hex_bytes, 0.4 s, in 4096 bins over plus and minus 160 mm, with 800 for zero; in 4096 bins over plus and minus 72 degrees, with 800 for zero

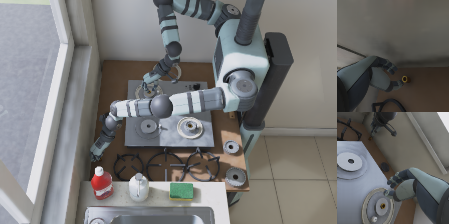R -6 1264 1024, 1 100 -1, -98 0 -21, 14, tips 12 26 105, 20 52 105, 5 53 106, -8 34 55. L -227 1373 724, 0 100 0, 68 0 73, 27, tips 13 -19 104, 20 -59 105, 5 -59 105, -8 -34 55. Base. Camera 1429, 5 81 58, 100 -6 0

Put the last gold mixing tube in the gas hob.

800800800800800800D1F8008008008008008008008008008008008007F8831874800800800A7A800800800800800800800800800800800800800800800
